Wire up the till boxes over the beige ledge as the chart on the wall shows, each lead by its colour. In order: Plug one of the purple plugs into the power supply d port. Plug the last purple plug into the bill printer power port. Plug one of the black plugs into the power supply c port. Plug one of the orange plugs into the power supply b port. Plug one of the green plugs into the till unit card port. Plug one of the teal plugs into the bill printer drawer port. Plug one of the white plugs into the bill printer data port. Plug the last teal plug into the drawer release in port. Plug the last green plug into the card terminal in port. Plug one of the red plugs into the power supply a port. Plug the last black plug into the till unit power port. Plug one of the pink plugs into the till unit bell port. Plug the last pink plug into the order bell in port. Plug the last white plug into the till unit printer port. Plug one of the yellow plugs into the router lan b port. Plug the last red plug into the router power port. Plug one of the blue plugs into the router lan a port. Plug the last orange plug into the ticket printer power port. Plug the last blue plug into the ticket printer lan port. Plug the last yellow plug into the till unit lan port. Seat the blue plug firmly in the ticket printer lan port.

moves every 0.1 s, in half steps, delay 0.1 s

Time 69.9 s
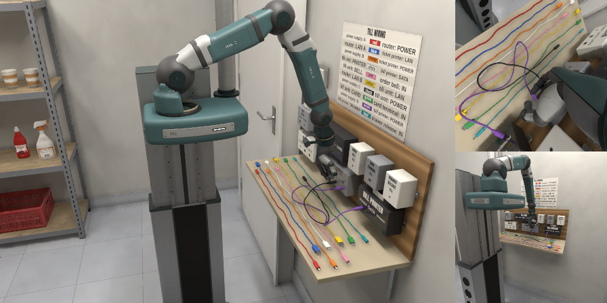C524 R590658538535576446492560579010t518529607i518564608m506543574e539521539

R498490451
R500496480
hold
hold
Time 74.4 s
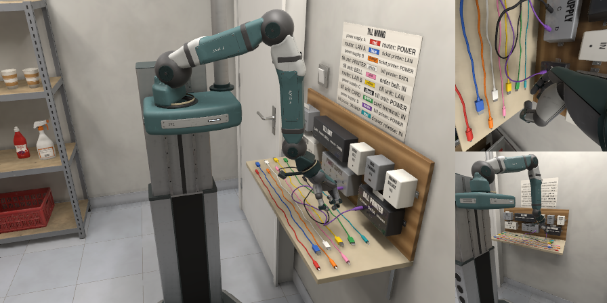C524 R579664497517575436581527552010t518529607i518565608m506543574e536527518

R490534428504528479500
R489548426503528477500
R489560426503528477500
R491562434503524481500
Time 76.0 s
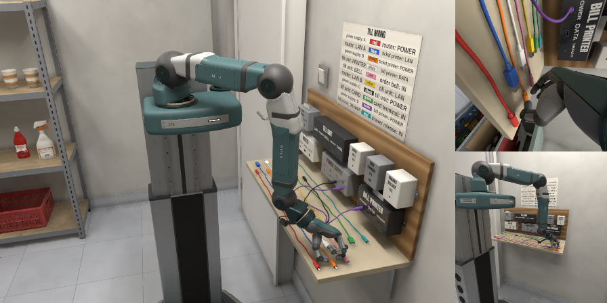C524 R576689470514574434598500521010t518529607i518565608m506543574e533559500

hold
R501504502
hold
hold
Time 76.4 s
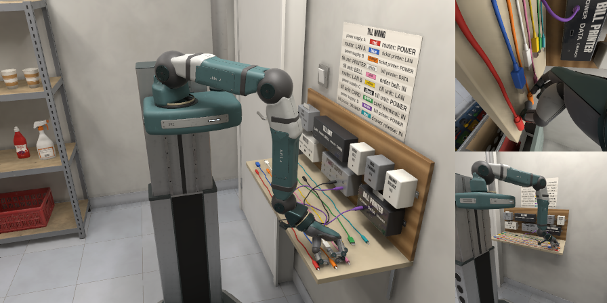C524 R576691470514574434598499521010t517529607i518564608m506543574e533562500

hold
hold
Rt500505500i500495500
hold
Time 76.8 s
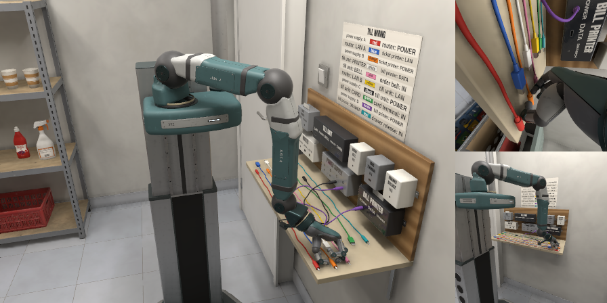C524 R576691470514574434598499521010t517529607i518564608m506543574e533562500

Ri501495500
Ri501495500
Rt501502500i501495500
R497502499i500495500
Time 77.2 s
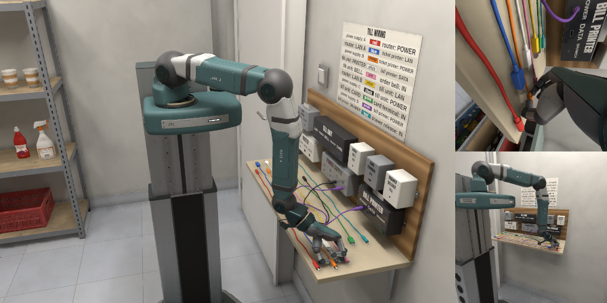C524 R576691470515574434598499521002t517534607i519559608m506543574e533562500

Rt501499499i500499499
Rt500500499i500499499m500500498
Rt500501499i500497499m500500497
Rt500502499m500500497
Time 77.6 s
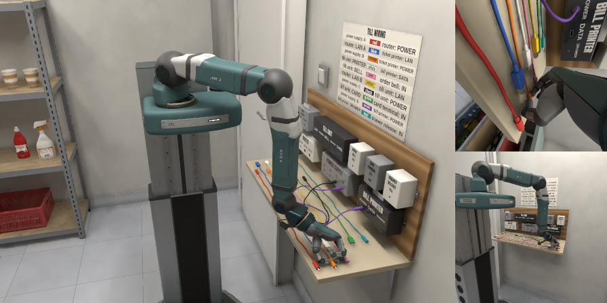C524 R576691470514574434598499521002t518533606i518558608m506544574e533562500

Rm500500497
hold
R498502501503500501500
R497502499510506502500
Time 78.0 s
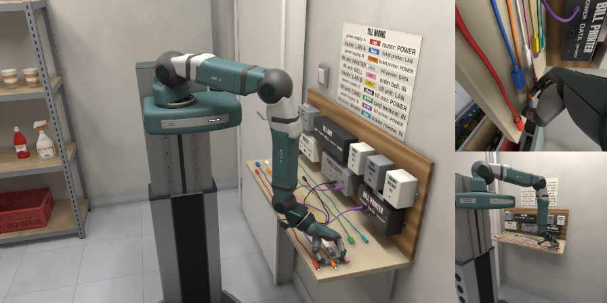C524 R576691470514574434598499521001t517534606i518557608m506544570e533562500

R497502499519512504500
R499502498524516505500
R499502498526518504500
R499502498525520502500
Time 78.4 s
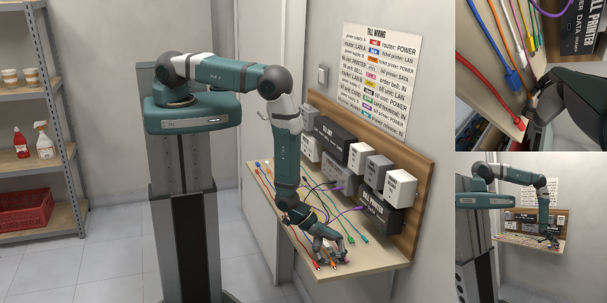C524 R576691470507582444599500511001t517534606i518557608m506544569e533558499

R497502499522520501500
R497502499513512501500
Rt500501500m500500499
hold
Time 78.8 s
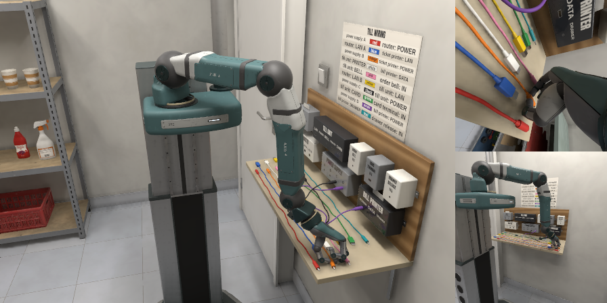C524 R576692470501589454600500501001t517534606i518557608m506544569e533556499

hold
Rt500505498i501494497
Rt501511495i502490494m500500499
R498502501t502515492i503486491m500500497
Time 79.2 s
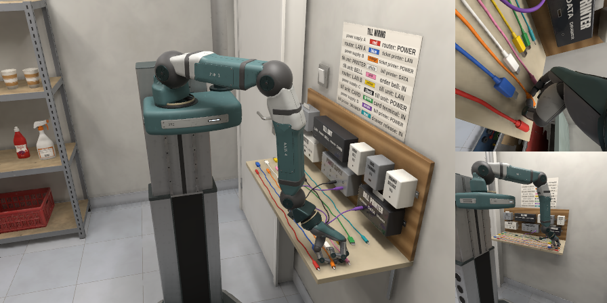C524 R576692470501589454600500501001t517534606i518557608m507544569e533556499

R498500501
R498484501t502516491i503485490m500500497
R500464504501498502500t502514492i503486491m500501497
R506442515498490505500t501510495i502490494
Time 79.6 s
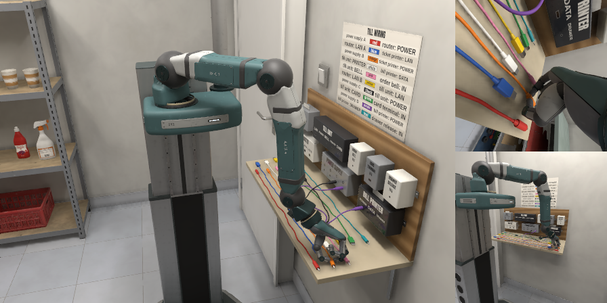C524 R575689470500589455600500501001t518534606i519557608m507544565e533555499

R513428529496482511500t500507497i501492496m500501498
R517426543494476516500
R516434552492472517500t501509496i501491495
R513446558492470517500t502511495i502489494
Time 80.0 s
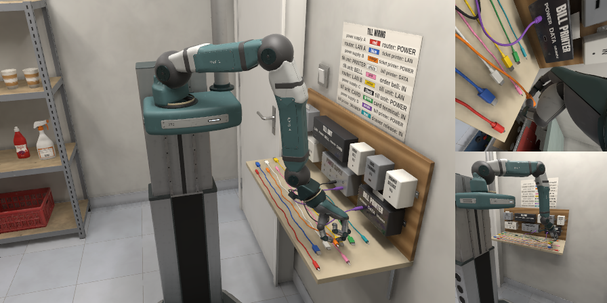C524 R578675477500587451598509515002t517534607i519556608m507545563e533540503

R509458564492470517500t502512493i502488492
R504470568494468516500t502511495i500489493
R499480572494468516500t501509496i500491494
R496486574493468514500t501507496i502492495
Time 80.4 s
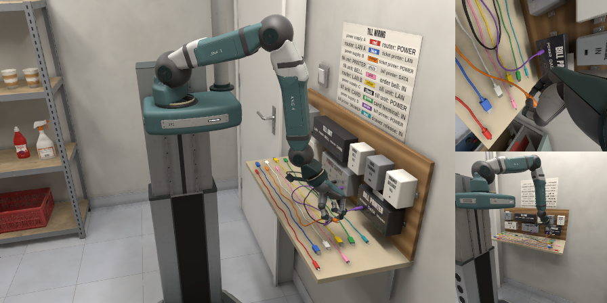C524 R580666491502584446591522536001t518535606i519556608m507545563e534529512

R494490575493468514500
R494492575492468512500t501507497i501493495
R495494577494468511500
R495494577494468511500
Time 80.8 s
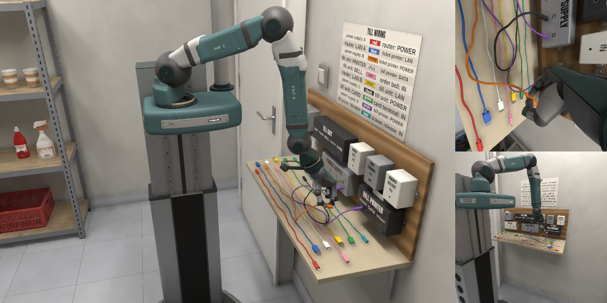C524 R578664509508581442575534557001t517535606i519556608m507545563e536524525

R494494575494468511500
R493494573494468511500
R491494574494466511500
R493494573493466510500
